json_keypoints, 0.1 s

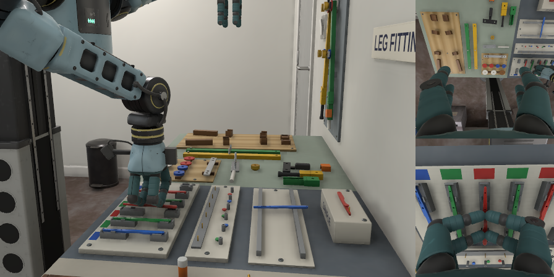R 312 -264 13, 0 0 -100, 1 100 0, 0, tips 19 -7 110, 19 8 109, -19 7 110, -19 -7 110. L 434 125 382, 0 0 -100, 0 -100 0, 112, tips 19 66 131, 19 -66 131, -19 -66 131, -19 66 131. Base. Camera 515 -957 316, -13 97 -23, 99 13 -1
{"right": {"points": [311.6, -264.6, 133.0, 311.6, -274.4, 13.0, 311.9, -254.4, 13.0], "thumb": [18.6, -6.6, 109.7], "index": [18.6, 7.7, 109.5], "middle": [-18.6, 7.3, 109.9], "ring": [-18.6, -7.2, 109.8]}, "left": {"points": [434.5, 124.7, 501.7, 434.3, 59.1, 381.6, 434.2, 190.8, 381.8], "thumb": [18.6, 66.1, 131.0], "index": [18.6, -66.1, 131.0], "middle": [-18.6, -66.1, 131.0], "ring": [-18.6, 66.1, 131.0]}, "base": [0.0, 0.0, 0.000]}

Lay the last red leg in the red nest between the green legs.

{"right": {"points": [311.6, -265.1, 131.5, 311.4, -274.7, 11.5, 311.5, -254.7, 11.6], "thumb": [18.6, -0.2, 104.9], "index": [18.6, -2.2, 101.5], "middle": [-18.6, -3.7, 100.9], "ring": [-18.6, 2.8, 101.7]}, "left": {"points": [434.0, 124.5, 501.9, 433.9, 58.9, 381.7, 433.9, 190.6, 382.0]}, "base": [-0.1, 0.0, 0.000]}
